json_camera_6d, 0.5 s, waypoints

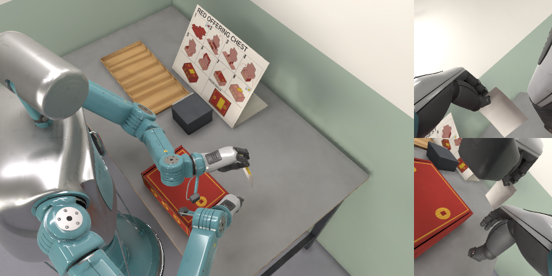R 58 236 1100, 1 56 83, 60 -67 44, 59, tips 15 10 125, 21 84 126, 4 84 125. L 110 76 1086, 67 20 72, -66 59 45, 0, tips 15 -41 124, 21 -51 125, 5 -52 125. Base. Camera 1173, -1 -56 -83
{"right": {"position": [0.058, 0.236, 1.100], "rotation": [-0.799, -0.496, 0.340, 0.601, -0.666, 0.441], "gripper": 0.059, "thumb": [0.015, 0.010, 0.125], "index": [0.021, 0.084, 0.126], "middle": [0.004, 0.084, 0.125]}, "left": {"position": [0.110, 0.076, 1.086], "rotation": [0.335, 0.779, -0.530, -0.664, 0.595, 0.454], "gripper": 0.000, "thumb": [0.015, -0.041, 0.124], "index": [0.021, -0.051, 0.125], "middle": [0.005, -0.052, 0.125]}, "base": [0.000, 0.000, 0.000]}

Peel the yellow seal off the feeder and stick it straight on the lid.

{"right": {"position": [0.057, 0.236, 1.100], "rotation": [-0.799, -0.496, 0.340, 0.601, -0.666, 0.442], "gripper": 0.059, "thumb": [0.015, 0.010, 0.125], "index": [0.021, 0.084, 0.126], "middle": [0.004, 0.084, 0.125]}, "left": {"position": [0.110, 0.076, 1.086], "rotation": [0.334, 0.779, -0.530, -0.665, 0.594, 0.454], "gripper": 0.000, "thumb": [0.016, -0.051, 0.120], "index": [0.020, -0.044, 0.122], "middle": [0.005, -0.047, 0.123]}, "base": [-0.055, -0.052, 0.152]}
